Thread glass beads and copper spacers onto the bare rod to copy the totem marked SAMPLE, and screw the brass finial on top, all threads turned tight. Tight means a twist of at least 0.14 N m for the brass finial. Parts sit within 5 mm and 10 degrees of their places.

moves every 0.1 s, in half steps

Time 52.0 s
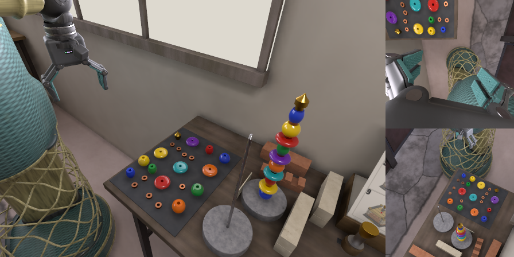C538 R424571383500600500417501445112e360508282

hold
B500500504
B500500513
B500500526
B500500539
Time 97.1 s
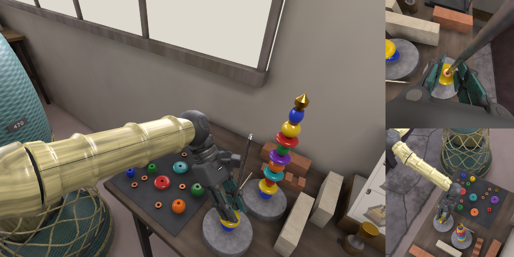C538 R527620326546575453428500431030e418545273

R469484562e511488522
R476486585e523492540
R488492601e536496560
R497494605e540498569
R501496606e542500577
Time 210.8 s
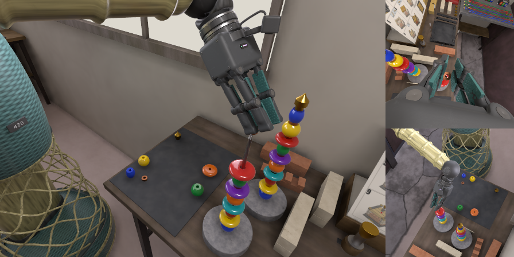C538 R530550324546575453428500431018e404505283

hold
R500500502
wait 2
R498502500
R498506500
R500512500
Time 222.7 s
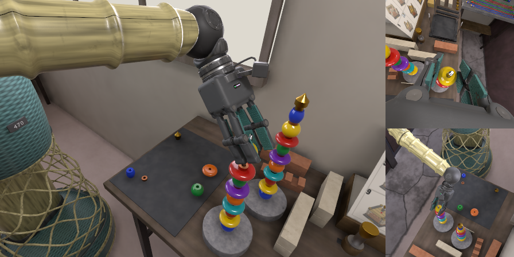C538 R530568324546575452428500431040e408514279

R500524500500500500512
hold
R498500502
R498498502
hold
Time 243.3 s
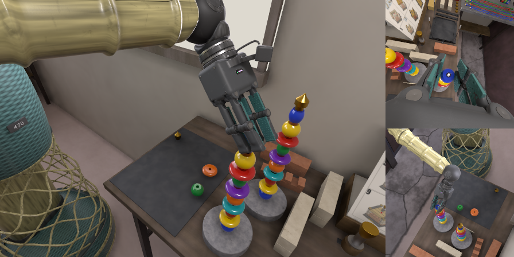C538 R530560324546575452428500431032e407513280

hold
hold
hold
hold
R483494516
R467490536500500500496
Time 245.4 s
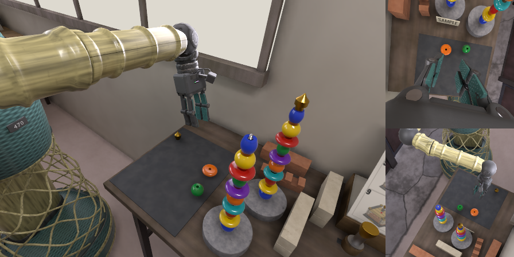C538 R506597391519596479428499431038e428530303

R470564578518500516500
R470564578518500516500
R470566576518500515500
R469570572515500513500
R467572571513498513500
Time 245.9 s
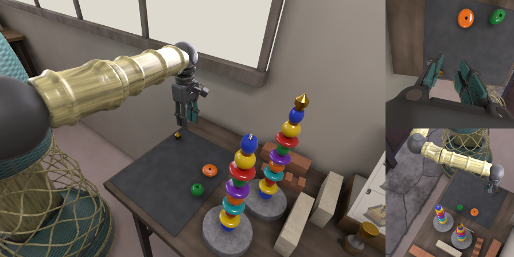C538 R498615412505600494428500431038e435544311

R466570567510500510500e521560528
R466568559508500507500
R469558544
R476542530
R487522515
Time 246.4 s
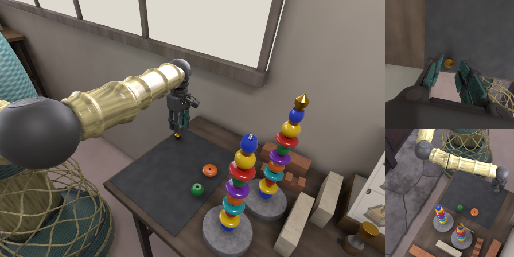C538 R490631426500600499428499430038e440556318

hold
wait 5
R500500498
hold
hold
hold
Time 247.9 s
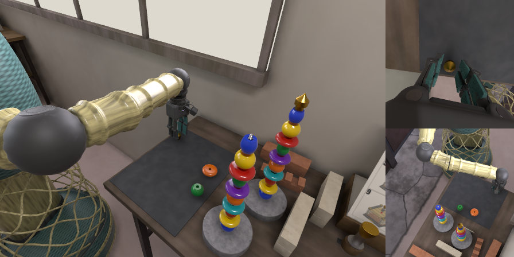C538 R489641426500600500428500430038e440560319

R498526500
R500512500
hold
hold
R500500500500500500462
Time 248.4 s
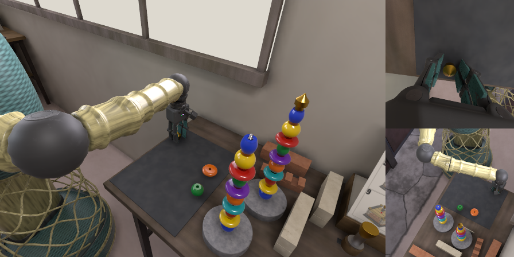C538 R489644426500600500428500430038e441562319

hold
hold
hold
hold
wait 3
R500478500
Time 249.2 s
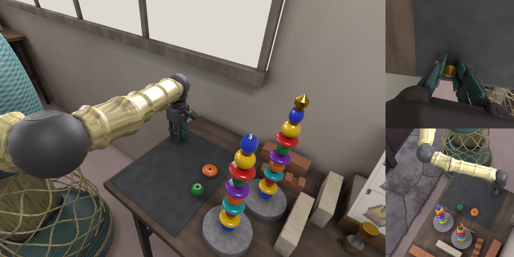C538 R489644426500600500428500430025e441562319

R502454498
R504428489
R506410480
R512400471
R516400462500500500500
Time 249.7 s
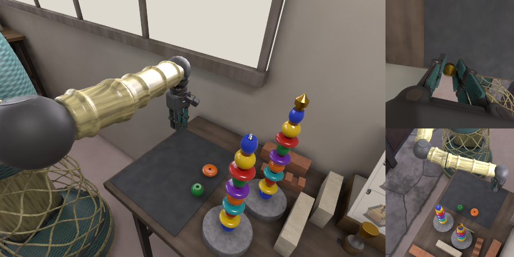C538 R490628423500600500428500430025e438552315

R519404455
R521406448
R522412444
R523412439
R525416437
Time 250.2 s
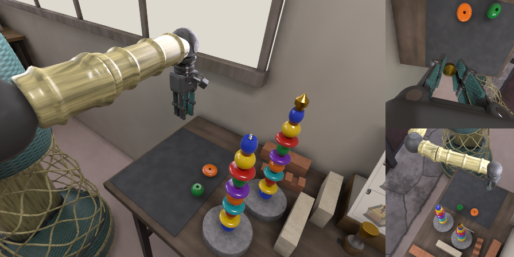C538 R495602410500600500428500430025e433540306

R528418434
R529422430
R529426428e481478469
R529428426
R530430424
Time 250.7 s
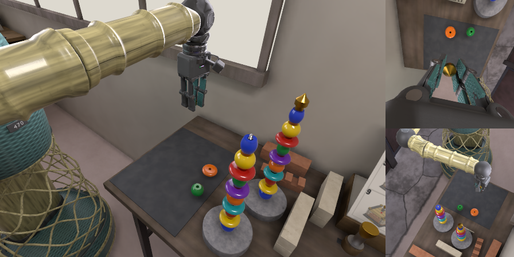C538 R503579389500600500428500430025e427533297

R530430424
R532432421
R532436421
R533436419
R533440417
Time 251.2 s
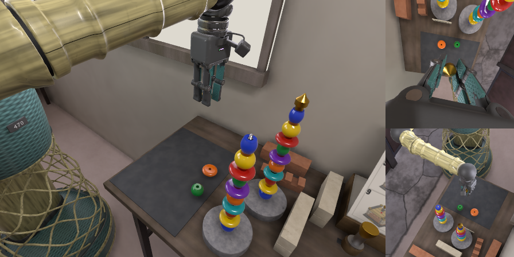C538 R512562367500600500428500430025e422527291

R535442416
R534444415
R536448412e484466502
R535452410e485464505
R535454410
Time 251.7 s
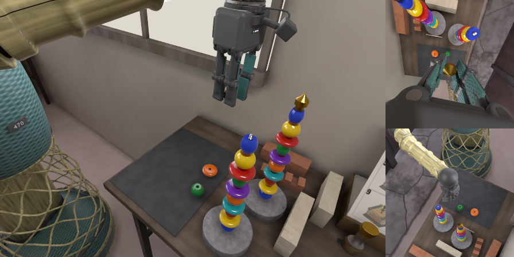C538 R521547343500600501428500430025e418520290

R537466410
R536480412
R525504439
R511524469
R504524491
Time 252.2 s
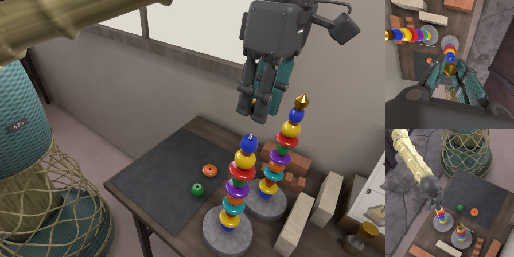C538 R528545325500600500428500430025e418521290

hold
hold
hold
hold
R500516500
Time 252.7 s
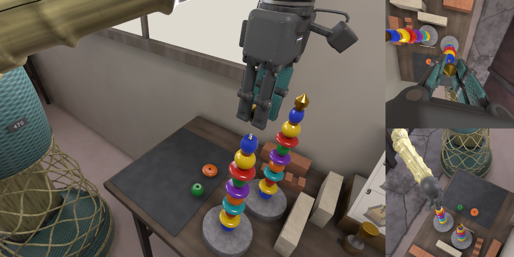C538 R528546325500600500428500430025e418522290

R500530500
R500530500
R500520502
R499512504
R498508502
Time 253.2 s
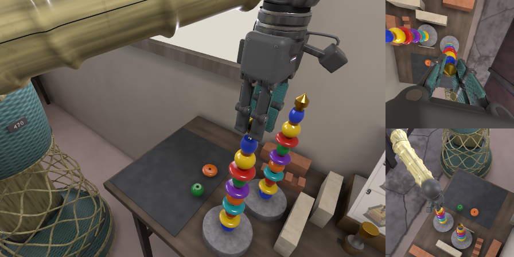C538 R528552325500600500428500430025e418525287

R500506500
R500506498
R498506500
R498504500
hold
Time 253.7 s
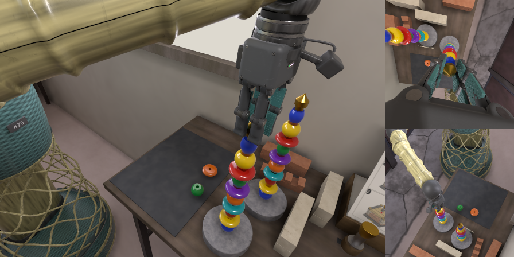C538 R528554325500600500428500430025e418525286

hold
R500500502500544500500e495484505
R500500502500586500500
R500500502500604500500
R500500502500604500500
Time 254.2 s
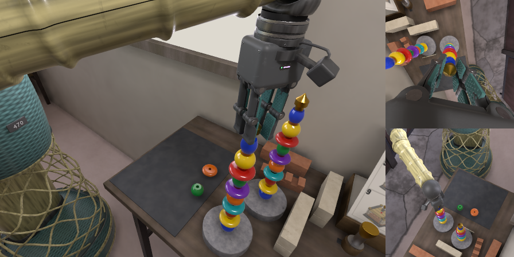C538 R528554325500600500407500465025e417522287

R500500502500604500500
R501500504500604498500
R503500503500606498500
R503500503500606500500
R502500502500604500500
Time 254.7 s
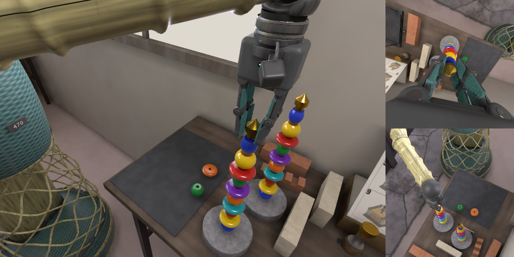C538 R528554325500600500424500565025e416518289

R502500500498604498500
R502500500498606498500
R502500500500606498500
R502500500500604500500
R502500500500604500500
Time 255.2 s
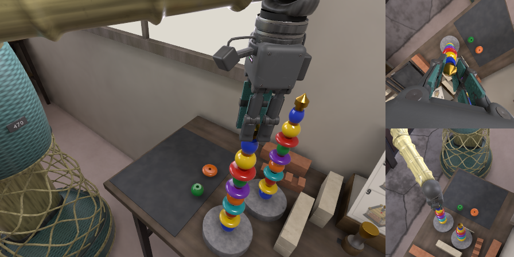C538 R528554325500600501511500599025e414513291

R502500500498606500500
R502500498498606498500e492474518
R502500498498606498500
R502500498498608500500
R502500498498610500500
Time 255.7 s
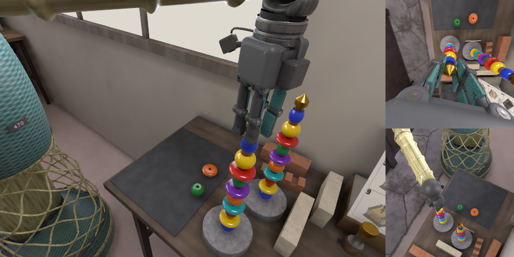C538 R528554325500600500589500545025e412508295

R502500498498610500500
R502500498498610500500
R501500496498610500500
R501500496498610500500
R499500496498610500500
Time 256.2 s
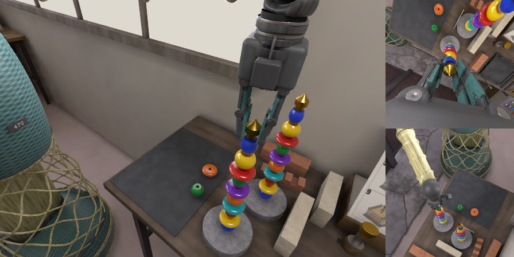C538 R528554325500600501585500448025e411502300

R499500496498598500500
R499498496498556500500
R499498496498518500500
hold
hold
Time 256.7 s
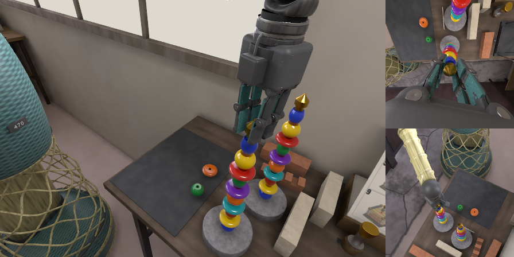C538 R528554325500600501553501415025e410499303

hold
R500500498498500500511
hold
hold
hold
hold
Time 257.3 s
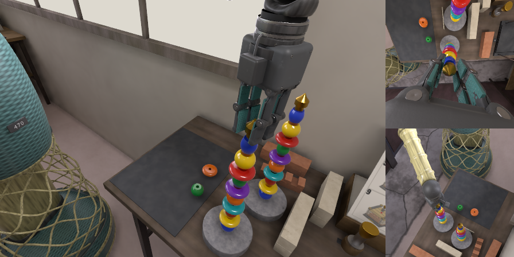C538 R528555325500600500553500415036e410499303

hold
R501498504500486500500
R501498504500446500500
R500500500500408500500
R500502498500394500500
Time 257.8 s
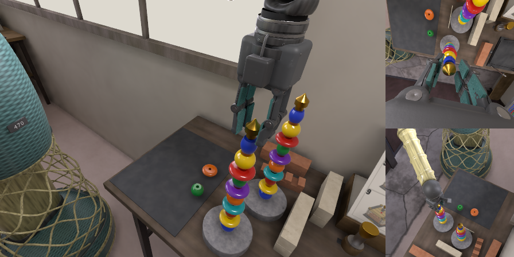C538 R528554325500600500580500440036e411502301

R500500500500392500500
R498498502500392500500
R498500500500392502500
R500502500500392502500
R500500500502392502500
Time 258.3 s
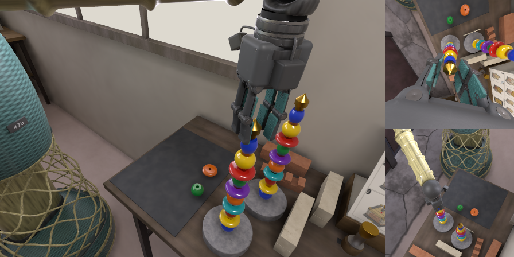C538 R528554325500600500594500535036e413507295

R500500500502392500500
R500498500500392500500
R500500502500392500500
R500502502500392500500
R498500500500392500500
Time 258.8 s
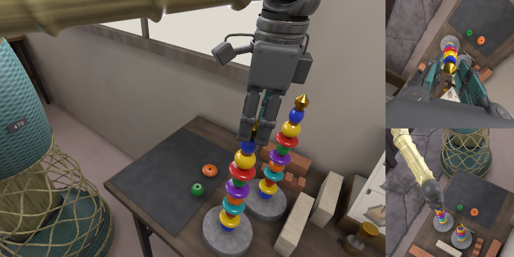C538 R529554325500600500520500598036e414513291

R498500500500392502500
R500498502500392502500
R500500502500392500500
R500500500500394500500
R500500500500394500500
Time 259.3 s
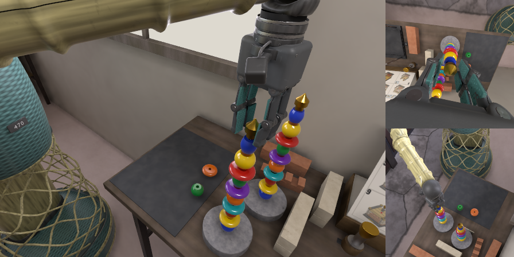C538 R528554325500600500428500569036e416518289

R500500502500394502500
R500500502500396502500
R500500502500398500500
R500500500500398500500
R498500500500398502500
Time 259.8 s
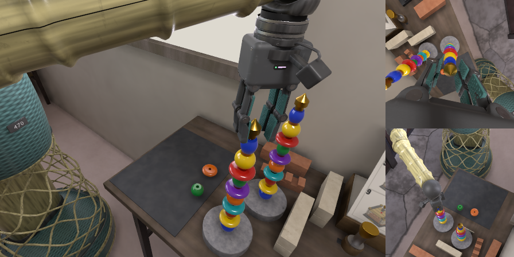C538 R528554325500600500401500489036e417523287

R500500500500398502500
R500500500500396500500
R500498500500398500500
R498498500500432500500
R500500502500472500500
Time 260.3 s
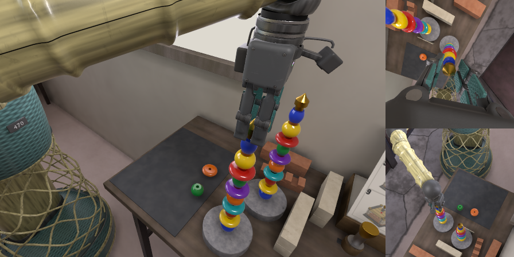C538 R528554325500600500451500413036e418526286

hold
hold
R498500500500502500464
hold
hold
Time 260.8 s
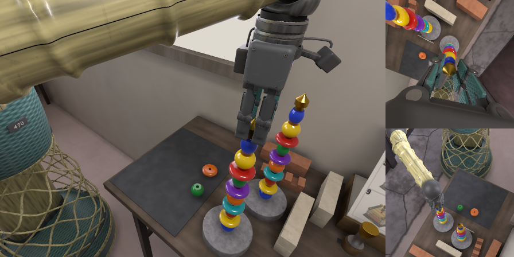C538 R528554325500600500453500412026e418526286

hold
R500500500500502500500e498492502
R500500500500534500500e493478506
R500500500500576500500
R500500500500598500500
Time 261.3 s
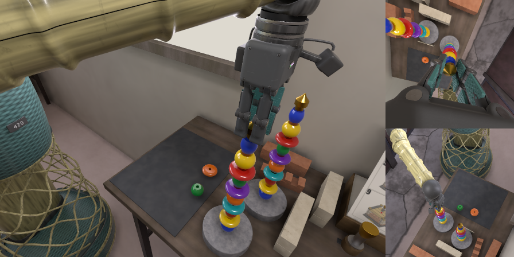C538 R528554325500600500432500427025e417523287

R500500500500602500500
R500500500500602500500
R500500500500604500500
R500500500500604500500
R502500500498604500500
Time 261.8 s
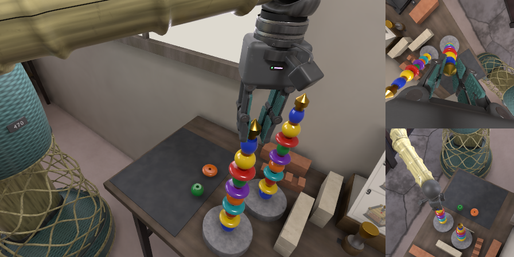C538 R528554325500600500401500514025e416519288

R502500500498604500500
R502500500498606498500
R502500500500606498500
R502500500500608498500
R502500500498608498500
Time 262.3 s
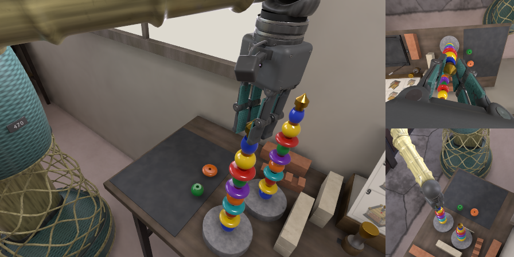C538 R528554325500600500457499590025e415514290

R502500500498608498500
R502500500498608498500
R502500498498608498500e492472518
R502500498498608500500
R502500498498608500500
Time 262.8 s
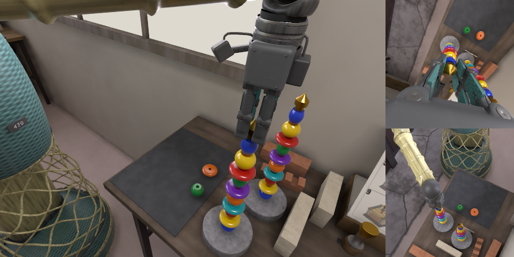C538 R528554325500600501553500585025e413509294

R502500498498610498500
R502500498498610500500
R502500498498608500500
R502500498498608500500
R502500498498608500500
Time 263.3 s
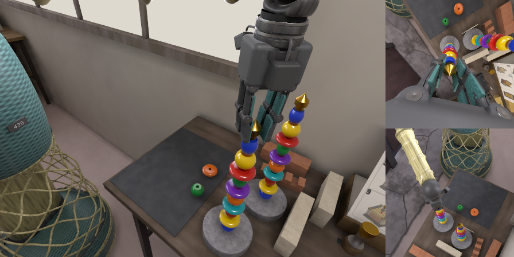C538 R528554325500600501600500500025e411503299

R500500498498608500500
R502500498498608500500
R501500496498608500500
R499500496498588500500
R500500498498548500500
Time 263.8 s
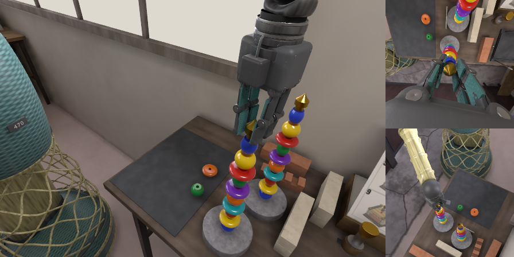C538 R528555325500600501558500418025e410498305

hold
hold
R499500496498498500511
hold
hold
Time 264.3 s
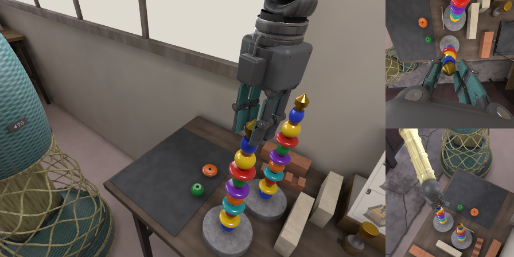C538 R528555325500600500552500415036e409497305

hold
R501500504500494500500
R501500506500460500500
R500500502500418502500
R500500500500396502500
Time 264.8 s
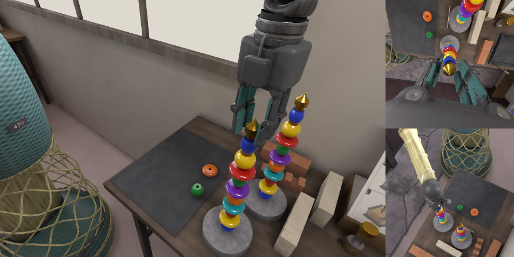C538 R528555325500600500576500435036e410499304

R500500500500392500500e503516479
R498500498502392500500
R498500500502392500500
R500500500500392500500
R500500500500392500500
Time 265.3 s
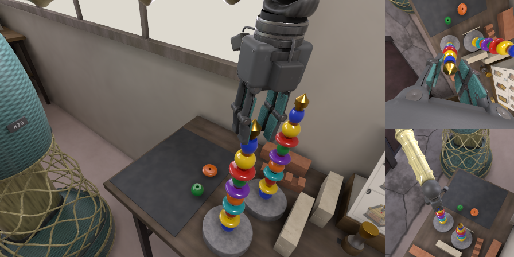C538 R528555325500600500596500529036e412505297

R500500502500392500500
R500498500500392500500
R500500500500392502500
R500500500500392502500
R500502502500392500500
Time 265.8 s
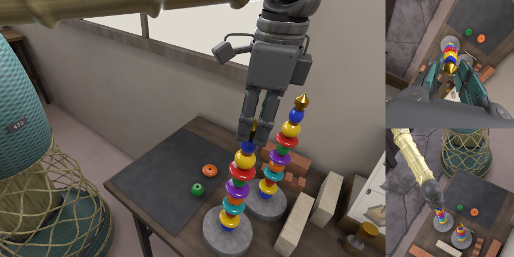C538 R528555325500600500527500596036e414511293

R500500502502392500500
R498498500500392500500
R500500500500392500500
R500500502500392500500
R500500502500394502500
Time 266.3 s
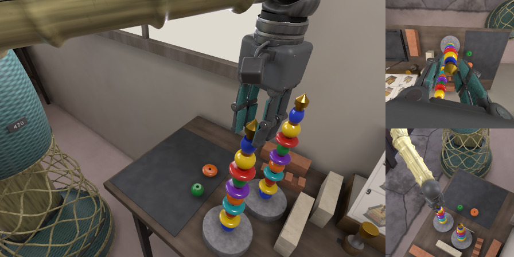C538 R528554325500600500433500574036e415516289

R498500500500394502500
R500500502500396500500
R500500500500396500500
R498500500500396500500
R500500502500398502500
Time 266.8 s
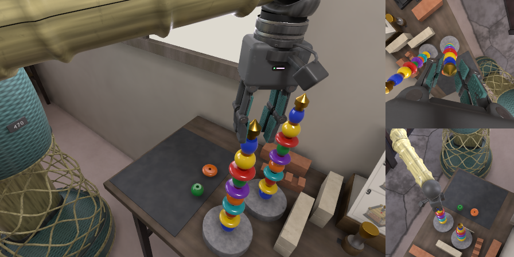C538 R528555325500600500401500486036e416521287

R500500500500398500500
R500500502500398500500
R500500500500398500500
R500500500500420502500
R500498500500460500500
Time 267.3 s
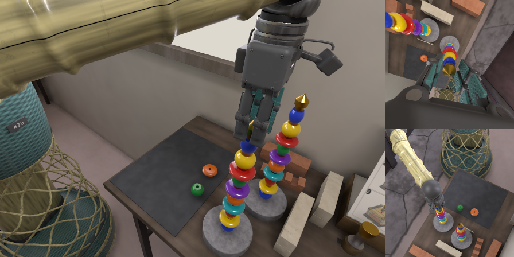C538 R528555325500600500449500414036e418525286

hold
R498498500500500500500
hold
R500502502500500500464
hold
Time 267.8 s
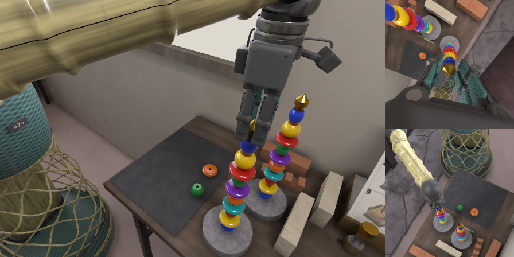C538 R528555325500600500453500412036e418525286

hold
hold
hold
hold
R500498500500524500500e493480508
R500498500500564500500
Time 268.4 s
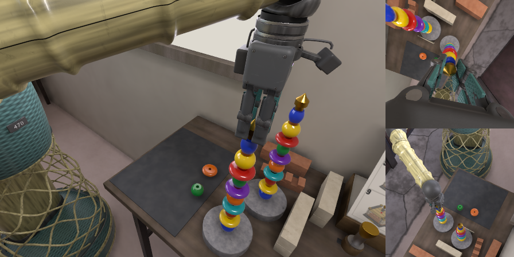C538 R528555325500600500447500415025e417523287

R500498500498592500500
R500498500498602500500
R500498500498604500500
R500498500498604500500
R500500500500604500500
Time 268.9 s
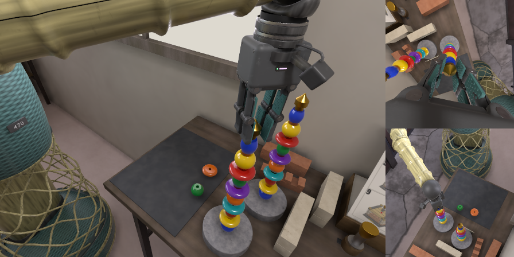C538 R528555325500600500401500490025e416519288

R500500500500606500500
R502500500498606500500
R502500500498608500500
R502500500498608500500e493474516
R502500500500608498500
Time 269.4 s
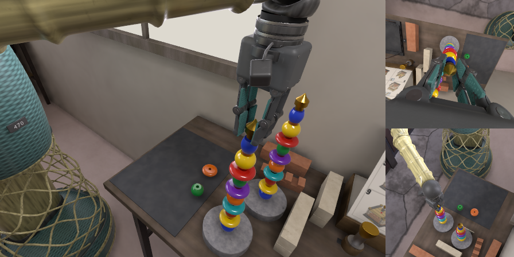C538 R528555325500600500437500578025e414514291

R502500500500608498500
R502500500500610498500
R502500500498610500500
R502500500498608500500
R502500498498608498500
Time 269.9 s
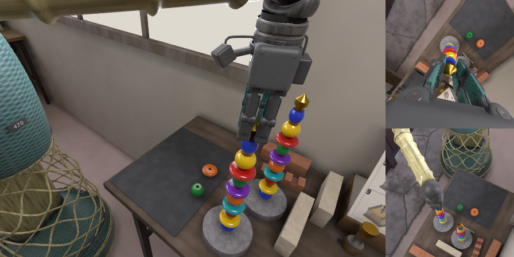C538 R528555325500600501532500595025e413508294

R502500498498608498500
R502500498498610500500
R502500498498608500500
R502500498498608500500
R502500498498608500500e494474530
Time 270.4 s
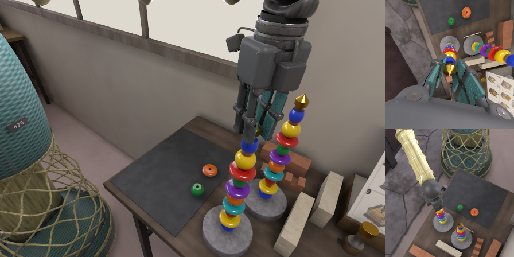C538 R528555325500600501597500523025e411503299

R500500498498608500500
R500500498498610500500
R502500498498608500500
R501500496498608500500
R499500496498594500500
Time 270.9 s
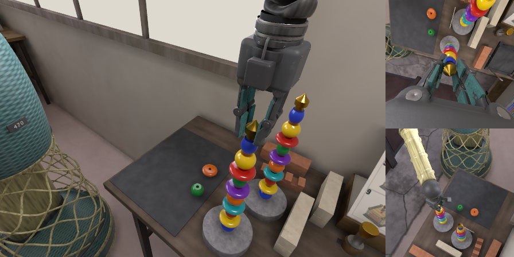C538 R528555325501600501572500430025e409497306

R500500498498556500500
hold
hold
R499500496498500502511
hold
